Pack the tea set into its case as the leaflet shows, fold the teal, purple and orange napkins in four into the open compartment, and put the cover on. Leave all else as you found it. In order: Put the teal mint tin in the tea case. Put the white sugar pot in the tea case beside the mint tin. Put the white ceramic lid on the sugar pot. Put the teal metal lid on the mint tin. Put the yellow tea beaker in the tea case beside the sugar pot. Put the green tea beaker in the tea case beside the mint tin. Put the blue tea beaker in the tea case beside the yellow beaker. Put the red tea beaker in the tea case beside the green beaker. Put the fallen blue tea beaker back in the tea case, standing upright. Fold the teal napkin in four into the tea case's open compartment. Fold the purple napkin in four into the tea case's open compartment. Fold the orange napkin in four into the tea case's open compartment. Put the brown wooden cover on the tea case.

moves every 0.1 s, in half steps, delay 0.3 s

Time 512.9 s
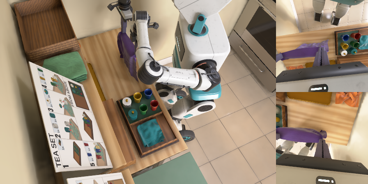C560 R484747500495600497460500592002e527690565 L504748455495600498540500409003e517684382

R482510487 L480508486
R480510486 L479510487
R479512487 L478512486499500501500
R478514486500502503500e490500487 L478514486
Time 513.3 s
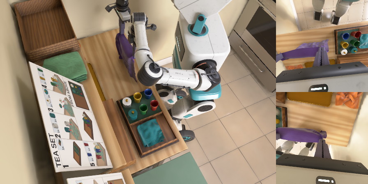C560 R481748498495600498460500592002e524690562 L501749453495600498541500409003e517685380

R478516486499502504500e492500489 L478514486500500503500
R478514486e490500487 L476514484500502503500
R480516486499500501500 L478516483
R479518484499502501500 L476518484499500501500
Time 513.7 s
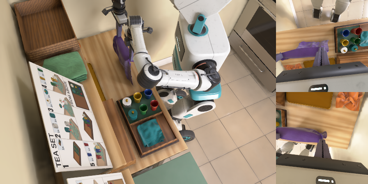C560 R477751495495600498460500592002e521691559 L496751450494600497540500409003e516687378

R478518486499502504500 L476518484499500504500
R478518486 L476520484499502504500
R479522484499500504500 L476522484499502504500
R478524486499502504500 L476522484
